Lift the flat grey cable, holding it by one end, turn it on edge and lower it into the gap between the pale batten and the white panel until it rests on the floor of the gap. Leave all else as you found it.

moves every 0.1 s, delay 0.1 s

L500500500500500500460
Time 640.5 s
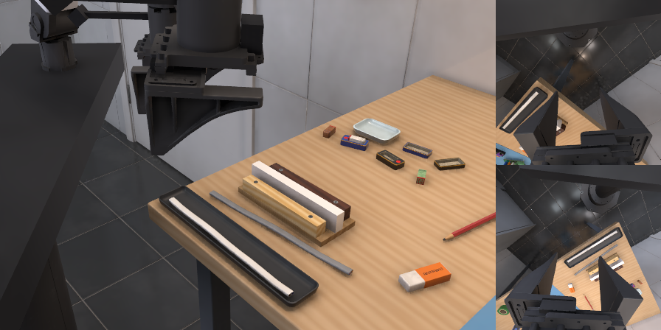C532 R479567370502600501496499600075 L461594445502600500498500600075

L510501493498505495460
L526504483496514487460
L544504470493524477480
L561504456491534467500
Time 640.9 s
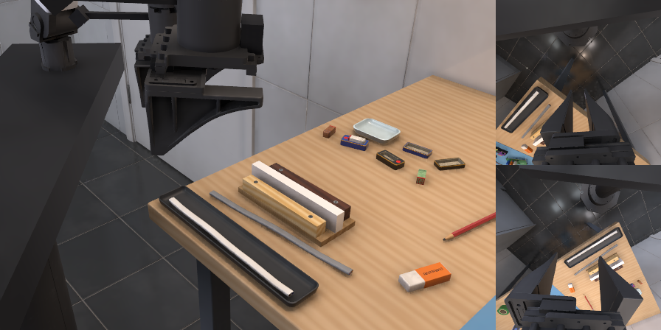C532 R479567370502600501496499600075 L462594444504600499501501600020

L568506446491540461500
L568512442493543459500
L565514441495542457500
L562515439496540455500
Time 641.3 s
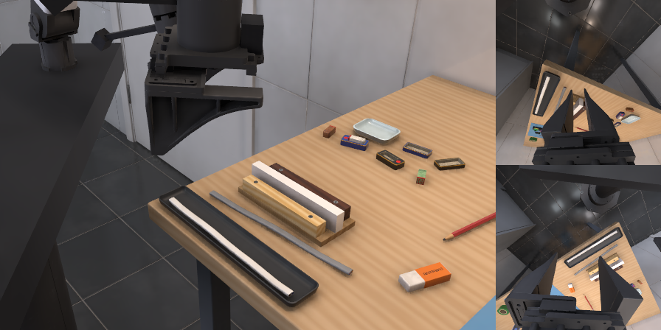C532 R479567370502600501496499600075 L478596431534593483538503593020

L554519443498536457500
L544524448501532460500
L530529460503526469500
L515534476505518480500
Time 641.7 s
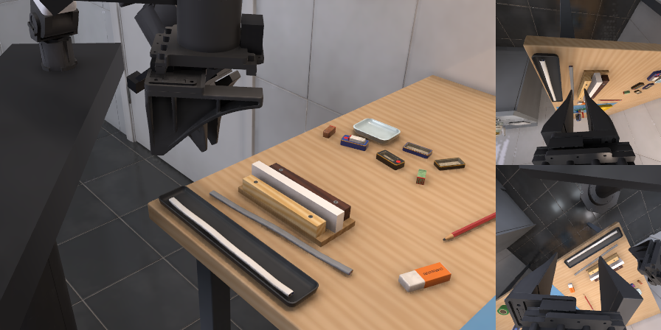C532 R479567370502600501496499600075 L488600418553579469561490579020

L505531489505511489500
L501524497505506495500
hold
hold
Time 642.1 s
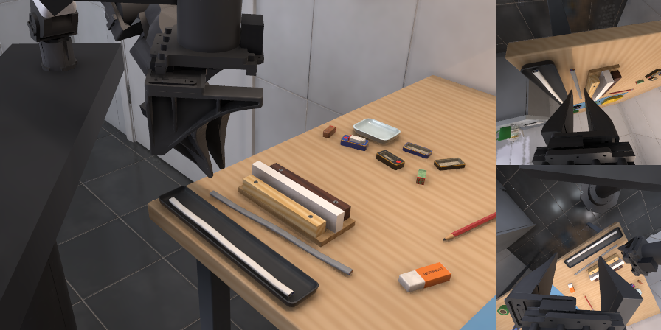C532 R479567370502600501496499600075 L490607414558574465568481571020

L500510500502501498500
L501513498500499497500
L501517497499498496500
L500525496499497496500
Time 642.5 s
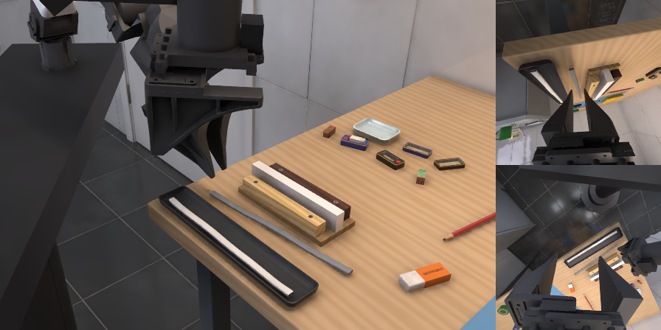C532 R479567370502600501496499600075 L491607413559572464567481571020

L498533496
L496537498
L494537500501498500500
L494532502501499501500
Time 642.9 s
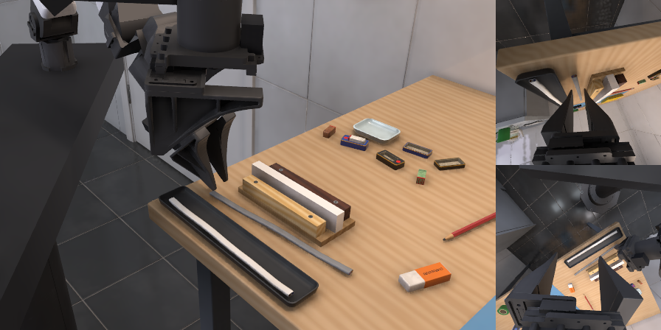C532 R479567370502600501496499600075 L490613413561571464566479572020

L494526503501499501493
L495520503501499501500
L495516503501499501495
hold
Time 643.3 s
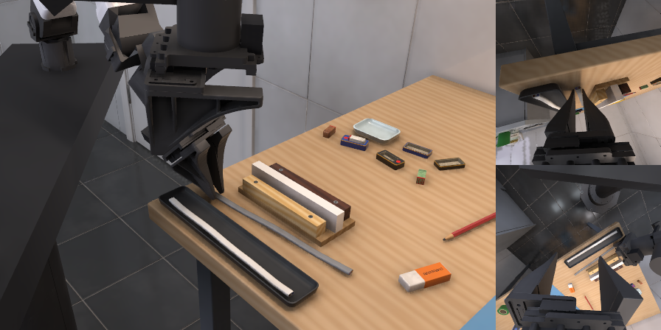C532 R479567370502600501496499600075 L490616413561571465566479572009

L496515504502499501497
hold
L495515504502499501497
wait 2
L497497499499500502500
L497481494496501503500
L494473492493502507500
L490466491489503512500
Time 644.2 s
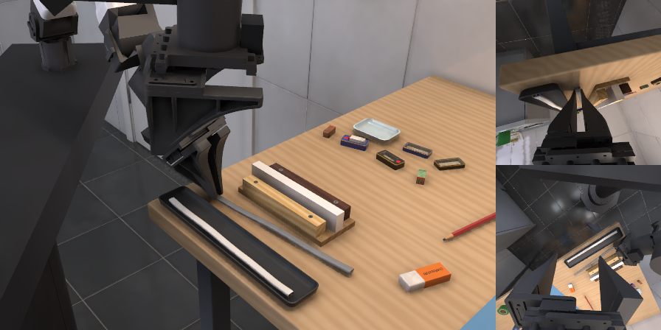C532 R479567370502600501496499600075 L490616413561571464566480572008

L487458488483504518500
L488451486478505522500
L491450489473505525500
L492454493470506528500
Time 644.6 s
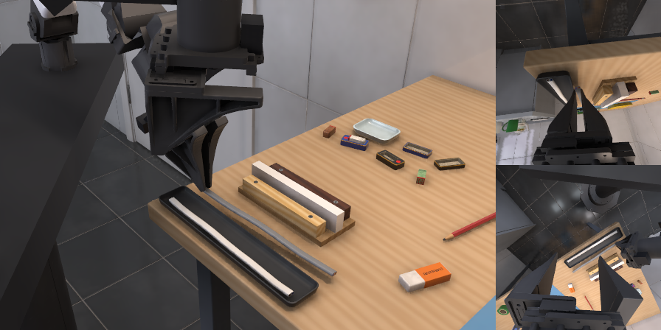C532 R479567370502600501496499600075 L486611412548575455571497571008

L493464498468506530500
L495474500467507531500
L496482504468507532500
L496485505468507532500
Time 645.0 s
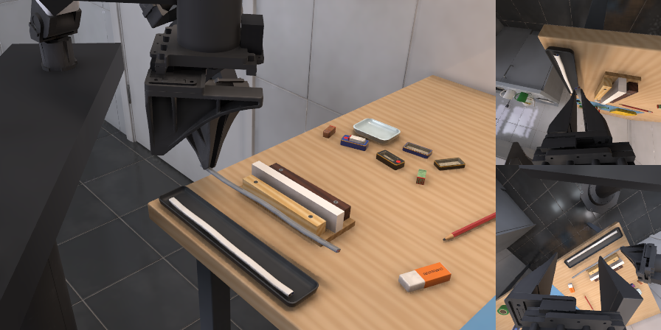C532 R479567370502600501496499600075 L488603414527570434568535565008

L500484505468508530500
L502485505468509529500
L504490509468509529500
L506491512469509529500
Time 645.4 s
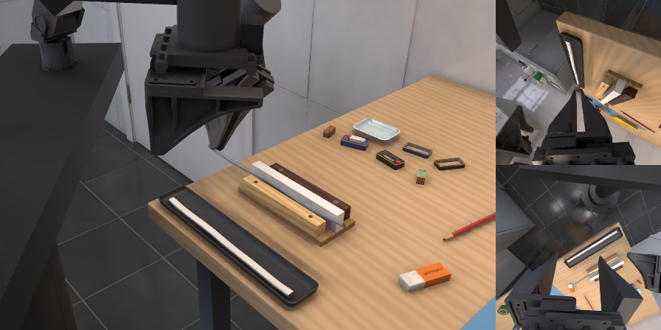C532 R479567370502600501496499600075 L491600418509555417557566550008

L510489513469508527500
L512488515470507525500
L512492514474506522500
L510496513479505519500
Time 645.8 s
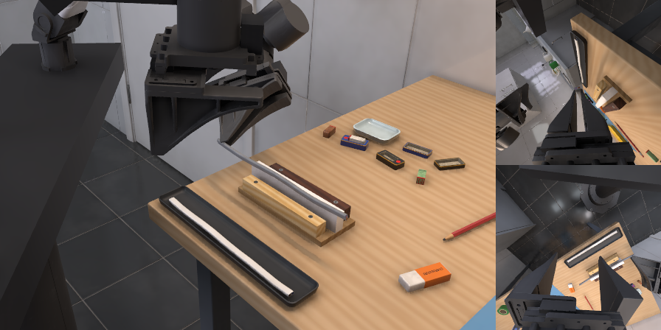C532 R479567370502600501496499600075 L494601423497538407541585533008

L509502510485503514500
L508505507490502509500
L507504504493501505500
hold
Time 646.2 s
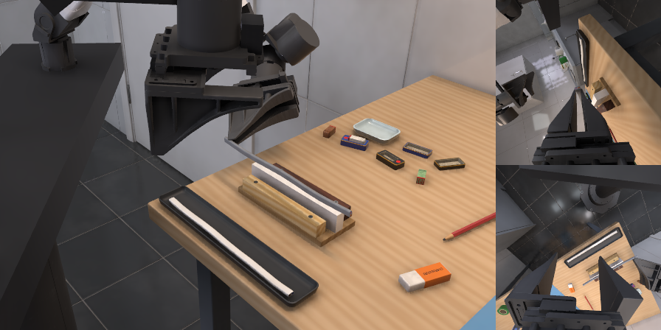C532 R479567370502600501496499600075 L496604426492526404527594523008

hold
hold
L501505499500502502500
L499513498503502504500
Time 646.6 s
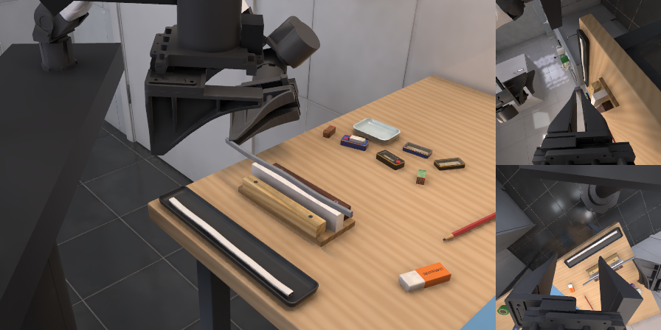C532 R479567370502600501496499600075 L496603426492524403527594521008

L500518496505502506500
L501519495505501506500
L504510495503497503500
L507498495501494500500
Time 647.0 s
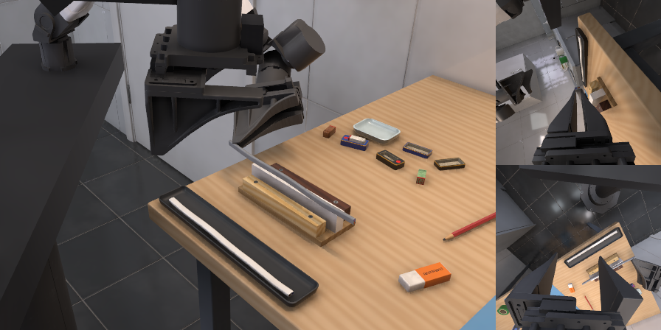C532 R479567370502600501496499600075 L497605425490526404524594523008

L507493495500492499500
L505493496500492499500
L500495498502493501500
L498496499503494502500
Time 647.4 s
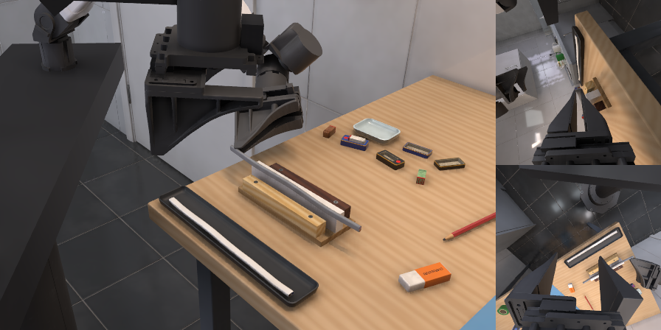C532 R479567370502600501496499600075 L497607425494527404521594526008

L498503500505497503500
L499510501507499505500
L502508500506500504500
L505504498505501502500
